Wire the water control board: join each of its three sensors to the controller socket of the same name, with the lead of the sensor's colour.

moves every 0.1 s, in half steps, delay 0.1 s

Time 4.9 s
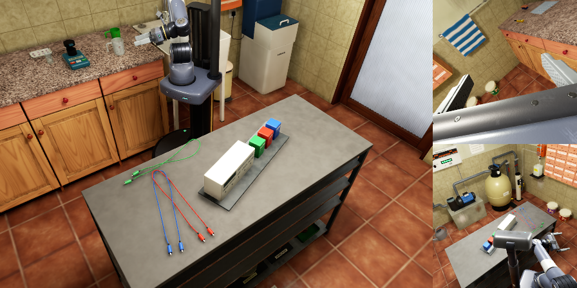C543 R406668604405522476481523595110e444625695

hold
B502498503
B509494511
B518489521
B527484531
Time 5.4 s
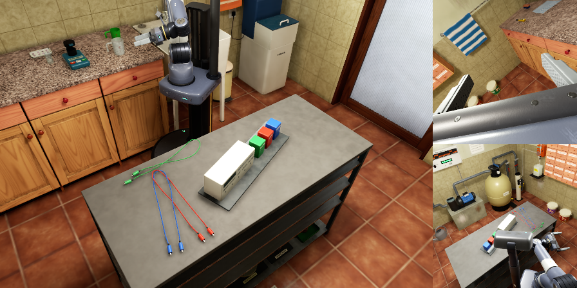C543 R406668602406521474479523595110e442625694

B535479541
B542475549
B549472556
B553470561
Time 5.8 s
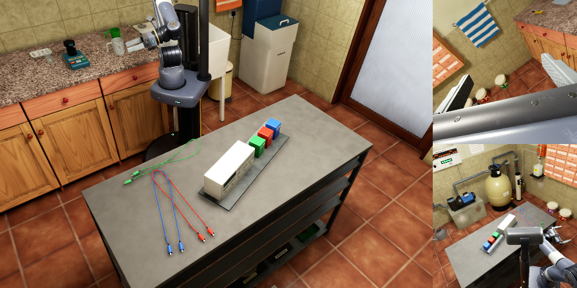C543 R399668584410522462467523591110e426625682

B557468566
B558467567
R499500498 B559467568
B557468566
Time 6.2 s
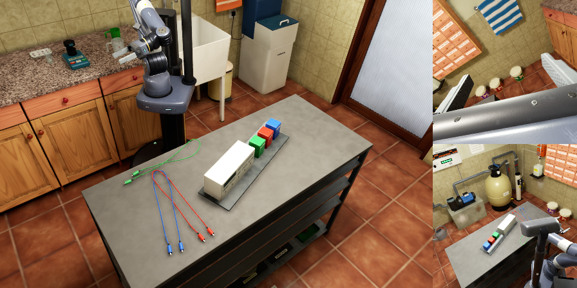C543 R394668557420522445449523583110e401625659

B555469564
B550471558
B544474552
B538478545
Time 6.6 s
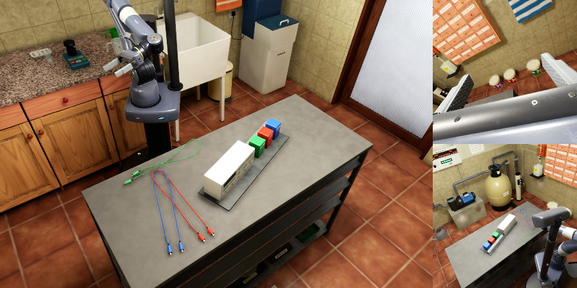C543 R395668531431522431434523572110e382625632

B530482535
B522487526
B513492515
hold
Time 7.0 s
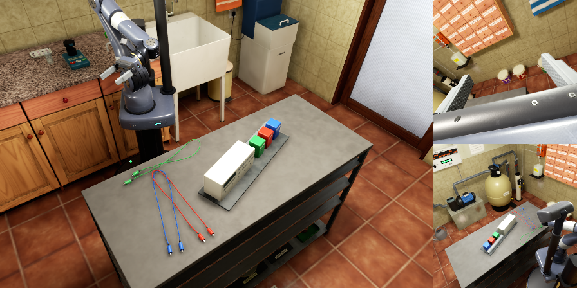C543 R397668518438522424428523565110e374625614

B500497502
B499495505
B499491509
B499487513
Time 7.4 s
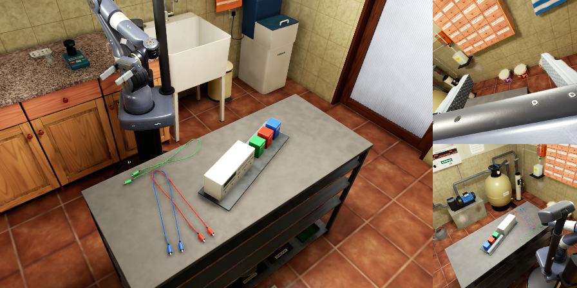C543 R397668517440521423427523564110e372625612

B499484516
B499481519
B499477522
B499474526
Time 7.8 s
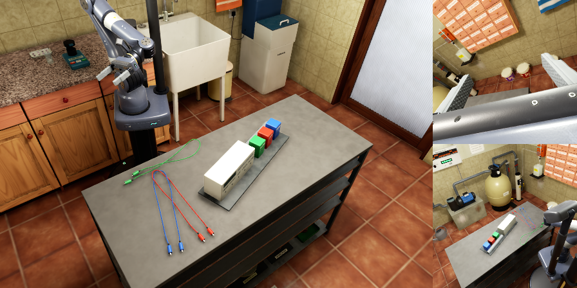C543 R394668516444521420424523560110e365625610

B499471529
B499468532
B498464535
B498461538
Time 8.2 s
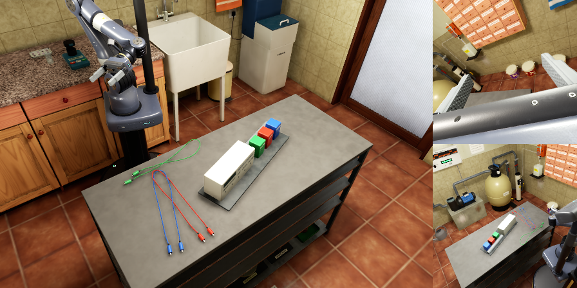C543 R389668514451522415418523553110e352625605

B498458542
B499456545
B499453547
B499450549
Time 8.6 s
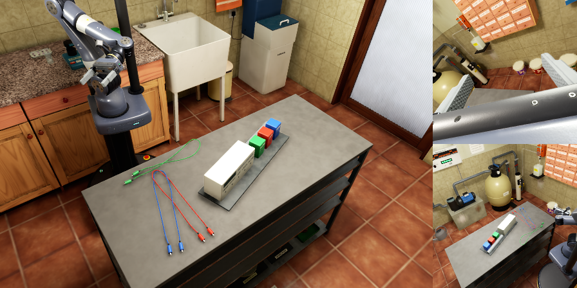C543 R382668511463521410412523542110e334625596

B498448552
B498445555
B499442558
B499440559
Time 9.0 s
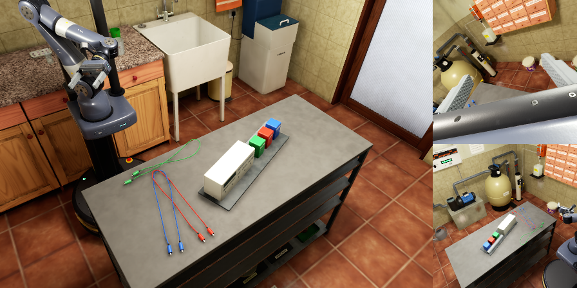C543 R374668505478521405407523527110e314625582

B499439561
B499437563
B499435565
B499433566
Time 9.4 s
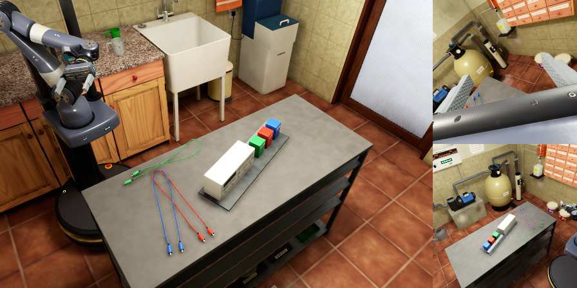C543 R365668495499521402403523507110e288625555

B499431568
B500429571
B500429571
B500428572
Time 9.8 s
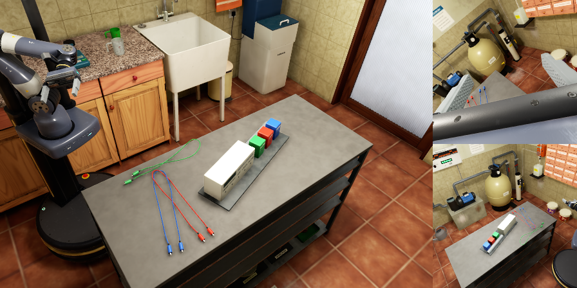C543 R360668485517521404403523488110e274625533

B499427573
B499425575
B499425575
B500424575
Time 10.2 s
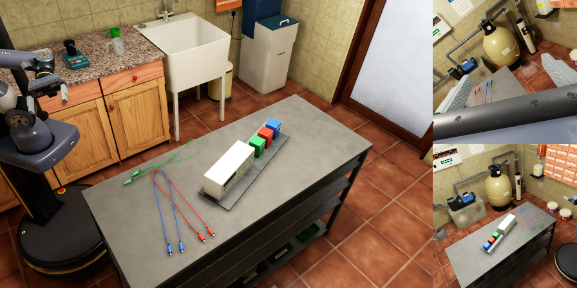C543 R355668472538521410408523467110e261625500

B500424575
B500424575
B500425575
B500424576
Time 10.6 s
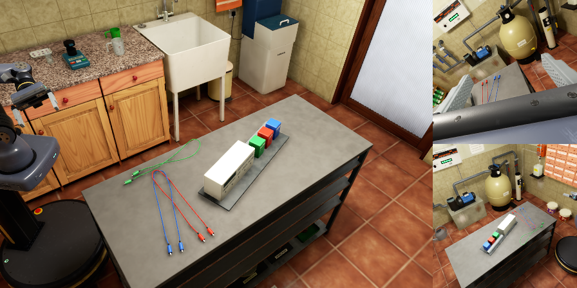C543 R354668458557521421418523447110e256625464

B499424576
B499424575
B500425575
B500426574
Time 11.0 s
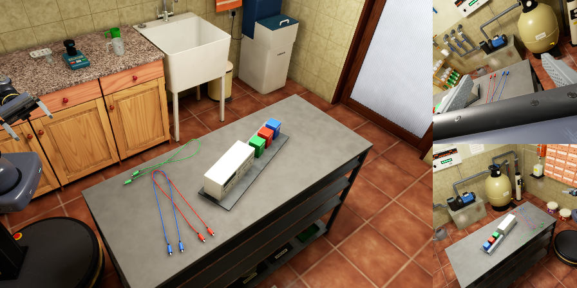C543 R356668444574521436433523430110e259625428

B499428572
B499427572
B500429571
B500431569
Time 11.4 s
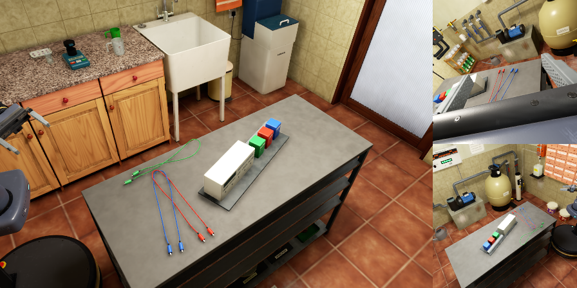C543 R361668431586521454450523417110e270625394

B499432567
B499433566
B499435565
B499437563
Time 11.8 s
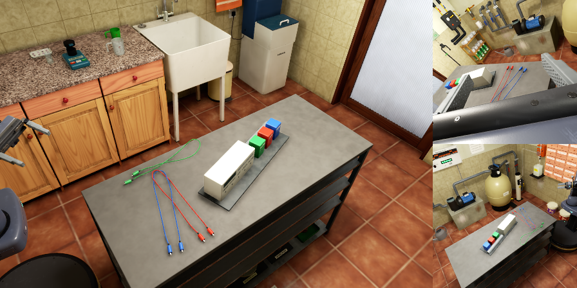C543 R368668421594522472468523408110e287625366

B499439561
B499441559
B499444556
B498447553
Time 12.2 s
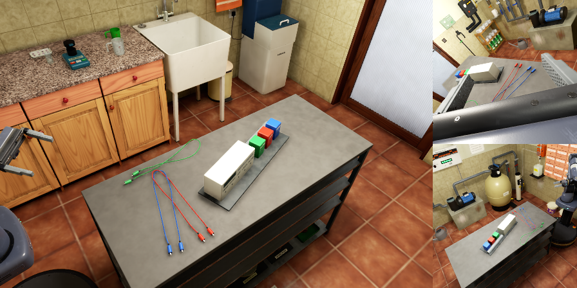C543 R376668413597522490485523404110e307625343

B498449550
B499451548
B499454546
B499458543
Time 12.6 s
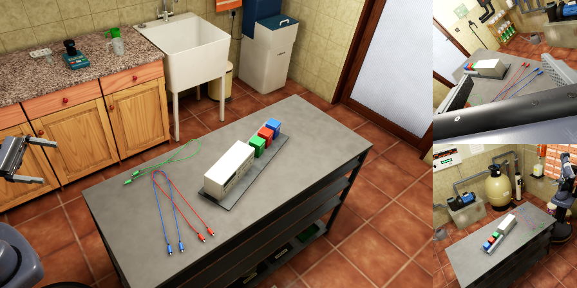C543 R383668408598522505500523403110e326625328

B498460540
B498463536
B498466534
B499469531
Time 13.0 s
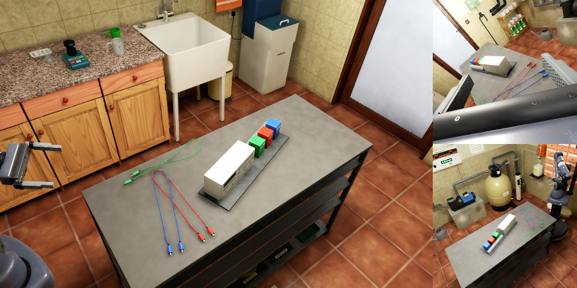C543 R390668404596522517511523403110e343625318

B499473527
B499476524
B499479521
B499482518
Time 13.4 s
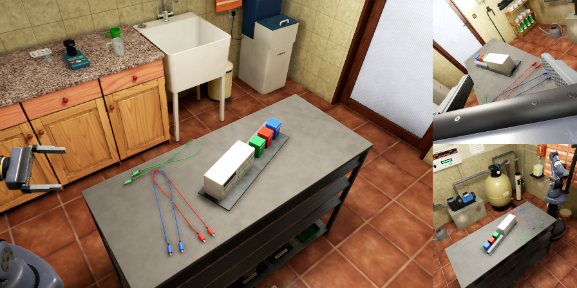C543 R394668403595522524519523405110e355625312

B499486514
B499490510
B500493507
B500496504
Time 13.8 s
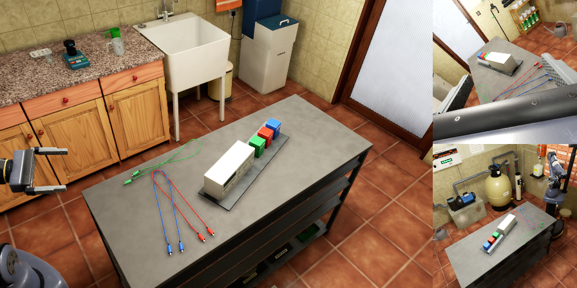C543 R396668402594522528523523405110e362625310

hold
hold
hold
hold
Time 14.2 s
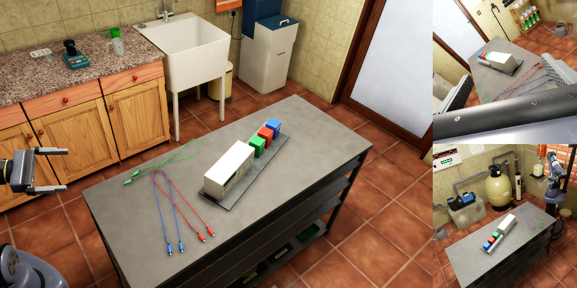C543 R397668402593522528523523406110e363625309

R516512505500502500460
R533526510498504501460
R549538514497510503460
R559548515496516506460
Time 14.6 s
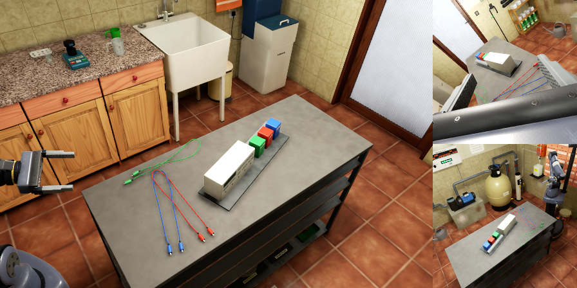C543 R401671403594522526521522405094e359623311

R571558517494522506460
R578564519494524508460
R580566519494524508460
R579566517494524508467
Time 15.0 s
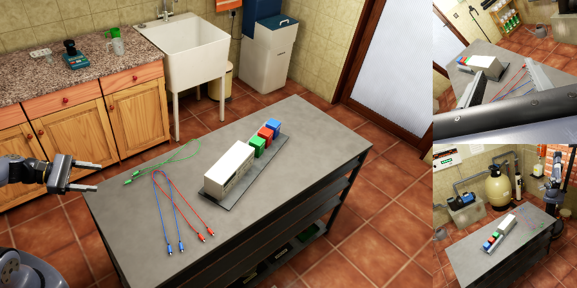C543 R417684407596528509504519402058e351617332

R580566519495524510500
R578564519495524510500
R578566519495524510500
R577566517495524510500
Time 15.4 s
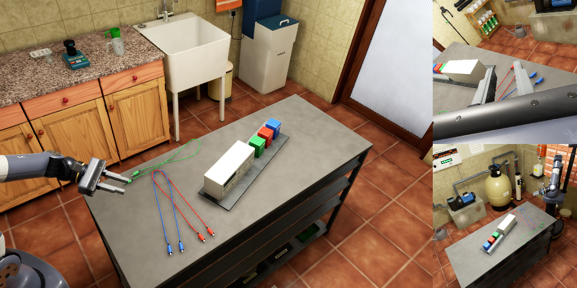C543 R434699411593535491485514402030e357617359

R577566517497524509500
R577566517497524509500
R575566518499524509500
R574566516499524509500
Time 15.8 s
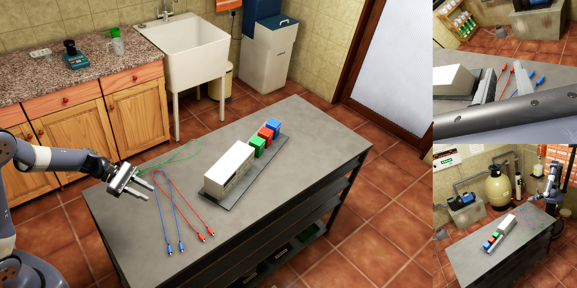C543 R451713415587541473466509406030e371624380

R573566517499522509500
R574568516499522511500
R572568515499522511500
R571568513501522510500
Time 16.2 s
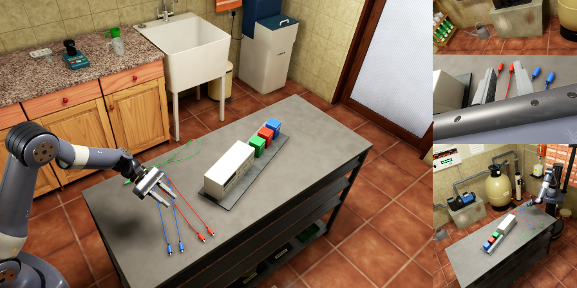C543 R470730419576547456447505415030e391642397

R571568513501522510500
R571566511501522508500
R563564507502520508500
R553556502502516508500
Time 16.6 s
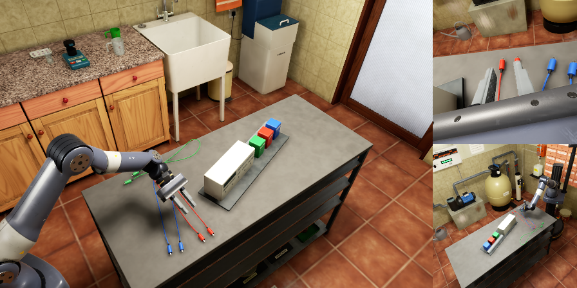C543 R483744421565552445435501424030e402656404

R539542496502512506500
R525532494503510503500
R511516496
hold
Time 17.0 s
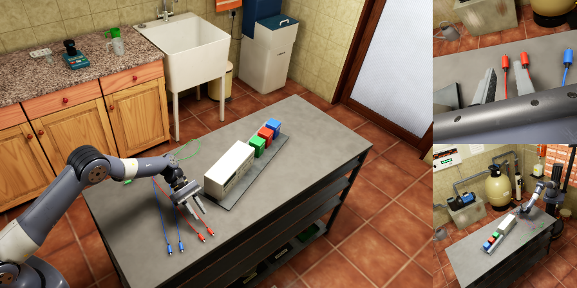C543 R491753421558556440428500431030e411670406

hold
R499498498500500500500
hold
R504502494
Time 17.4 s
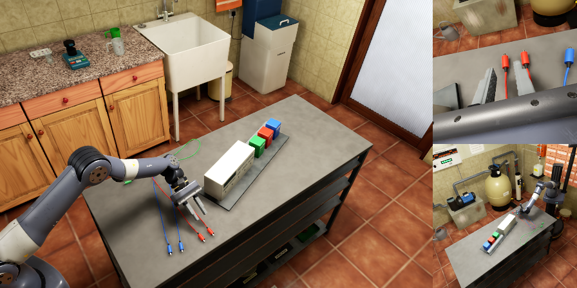C543 R491753421558555440428500430030e411670406

R514510485
R524522476500498500500
R530532469
R527534472499498498500
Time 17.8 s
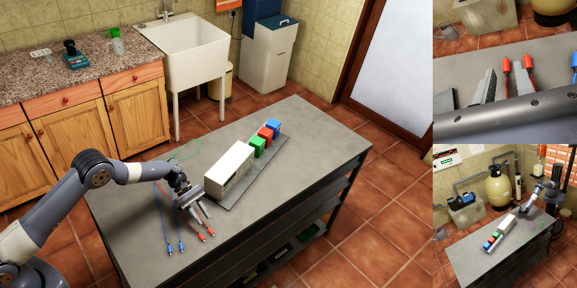C543 R495757417558555440429499430030e413672405

R520534479
R512528486
R508520491
R503514495
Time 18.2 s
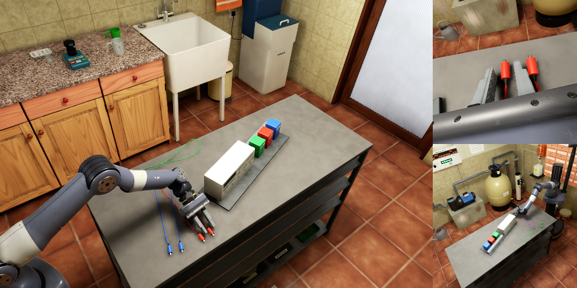C543 R499764413559555441429500430030e417677404

R499510498
R497506499
hold
hold
R497504499501500502470
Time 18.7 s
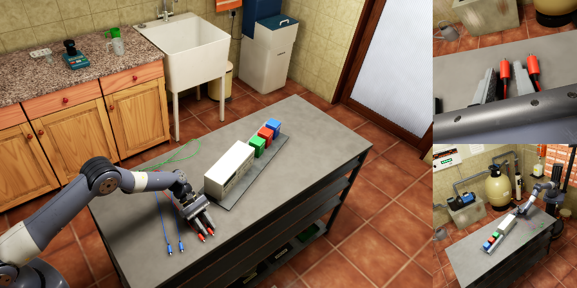C543 R500765413559554440429500429030e417679404

hold
hold
hold
hold
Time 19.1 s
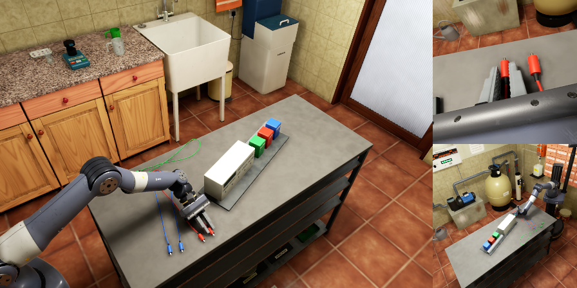C543 R500765413559554441429500429015e417679404

hold
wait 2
R499488496503498501500
R499472496502494499500
R502460499502484499500
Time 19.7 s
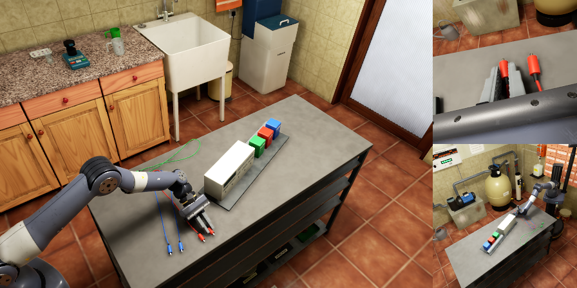C543 R500765413559555441430500429014e417677404

R503464503501474502500
R505464503501466504500
R506460504503462503500
R504458505505462503500
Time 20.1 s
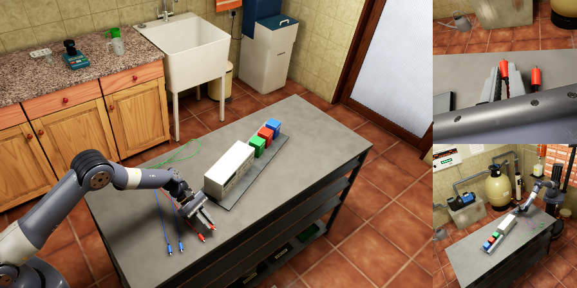C543 R501757414568556453444500417014e414666400

R504460505505462503500
R504458505505464503500
R504456505505464503500
R504456507505462503500
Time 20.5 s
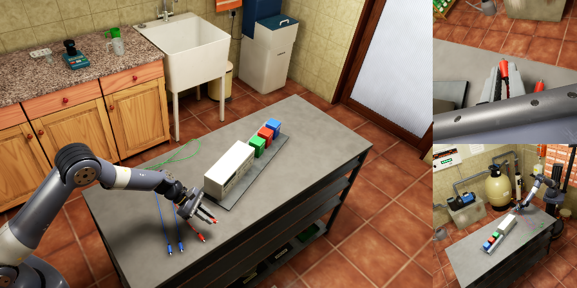C543 R502748415577559476469502405014e410653392

R504456505507462502500
R502454506506462500500
R502454506506462500500
R504454505506462500500
